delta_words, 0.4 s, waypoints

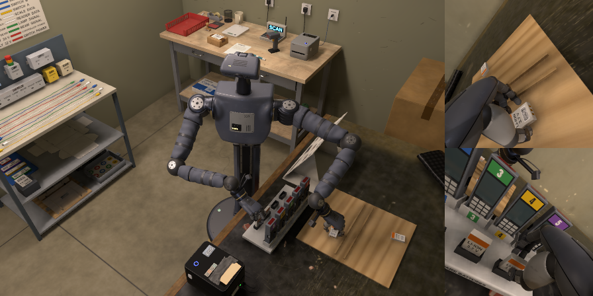R 115 1437 1114, 18 97 -16, 75 -24 -62, 21, tips 14 29 125, 24 64 125, 7 65 124, -10 42 57, -22 41 51. L 469 1483 1062, 8 98 16, -88 0 47, 26, tips 15 -18 124, 16 -75 125, 6 -43 74, -10 -40 66, -22 -39 60. Base. Camera 2362, -3 66 75, 100 4 0

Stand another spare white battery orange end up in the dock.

R left 26 up 46 away 8 tipaway 0 open 7t501496500i500504500m500503501r500499508l501498507 L down 5 tipaway 0 close 9t499495500i499507500m500499499r500500500l500500500 B500500500
